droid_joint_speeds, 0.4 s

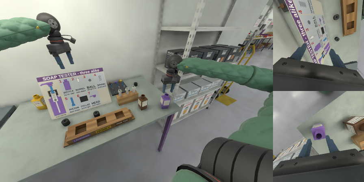R joints 138 88 -131 130 -85 94 -119, 528 -485 158, 0 -1 -100, 33 94 -1, 48. L joints 104 31 -85 85 -78 103 -64, 848 103 342, 0 0 -100, -87 50 0, 78. Torso joints 624. Base. Camera 141 -43 540, 73 -36 -58, -44 -90 0

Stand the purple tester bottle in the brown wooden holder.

[-0.14, 0.01, 0.12, 0.01, -0.02, -0.01, 0.02, 0.59, 0.04, 0.22, -0.07, -0.20, -0.04, 0.04, 0.77, 0.40, -0.007, 0.000, 0.000, 0.000]
